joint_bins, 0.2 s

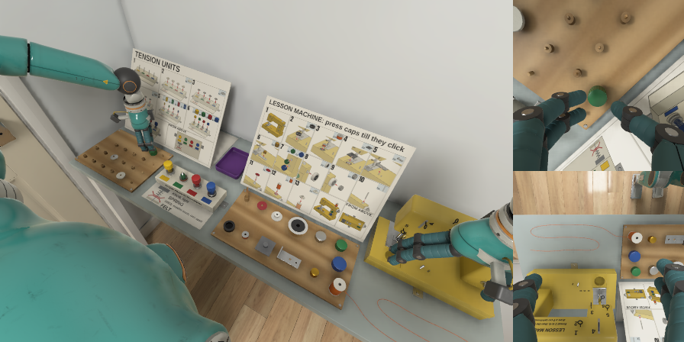R joints -52 104 90 105 -71 102 112, 355 -467 245, 0 0 -100, 0 100 0, 126, tips 0 -75 146, 12 74 147, -12 74 147. L joints 124 82 -122 99 -72 61 68, 500 364 50, 0 -1 -100, 80 60 0, 27, tips 0 23 145, 12 -22 146, -12 -22 147. Torso joints 422. Base. Camera 78 -225 656, 61 25 -75, 44 -90 6

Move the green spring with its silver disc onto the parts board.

128 128 128 128 128 128 128 255 128 128 128 128 128 128 128 128 128 128 128 128 128 128 128 128 128 128 146 132 128 111 131 128 111 131 128 128 128 128
